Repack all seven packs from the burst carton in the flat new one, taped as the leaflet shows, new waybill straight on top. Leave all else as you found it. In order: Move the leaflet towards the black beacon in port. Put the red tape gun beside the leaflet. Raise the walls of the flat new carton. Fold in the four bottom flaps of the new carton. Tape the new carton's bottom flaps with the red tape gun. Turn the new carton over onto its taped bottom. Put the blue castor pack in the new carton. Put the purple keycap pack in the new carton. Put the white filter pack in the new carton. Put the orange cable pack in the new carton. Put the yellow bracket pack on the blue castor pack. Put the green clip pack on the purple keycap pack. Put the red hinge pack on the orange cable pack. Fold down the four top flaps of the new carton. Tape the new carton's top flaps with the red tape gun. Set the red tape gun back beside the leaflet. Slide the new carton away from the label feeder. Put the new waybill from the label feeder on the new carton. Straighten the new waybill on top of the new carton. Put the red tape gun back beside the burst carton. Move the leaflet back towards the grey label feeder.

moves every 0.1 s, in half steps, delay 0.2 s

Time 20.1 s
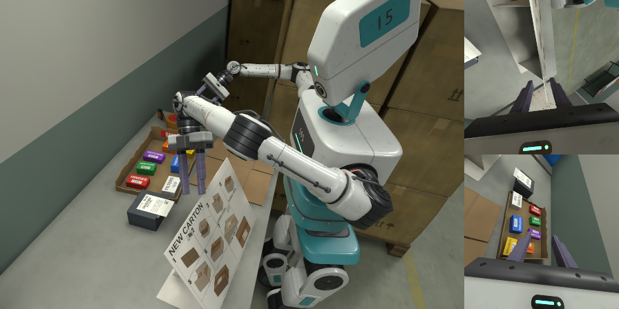C539 R471668530436557448425439526055e588625559 L489659395517576437584455469045e517589376

L526546489e493516486
L518534493e496508489
L511518496
L503506499
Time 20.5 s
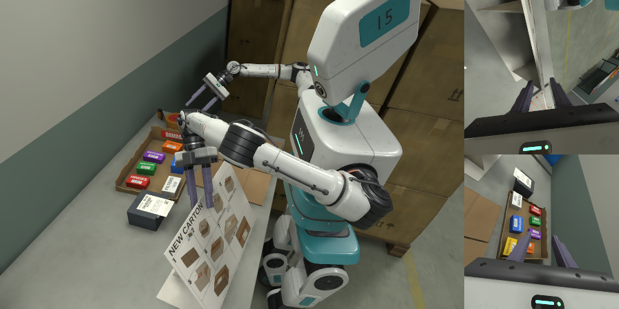C539 R471668530436557448425439526055e588625559 L496670392521573435581450470045e515594375

hold
L500500500502500501494
hold
hold
